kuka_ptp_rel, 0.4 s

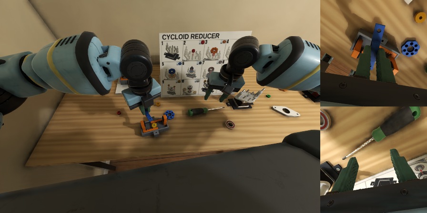R joints 109 61 -79 115 87 -94 73, 460 -302 90, 0 0 -100, 35 94 0, 56. L joints 121 16 -89 106 92 -92 -67, 428 8 115, 0 1 -100, 39 -92 -1, 11. Torso joints 376. Base. Camera 196 -12 467, 56 -9 -82, -16 -99 0

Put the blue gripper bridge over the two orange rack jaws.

R: PTP_REL {A1 -0.04, A2 0.06, A3 -0.01, A4 0.06, A5 -0.02, A6 0.04, A7 0.00}
L: PTP_REL {A1 -3.96, A2 -3.51, A3 -3.29, A4 1.79, A5 -4.94, A6 3.35, A7 -8.44}
L: GRIP(0.2)
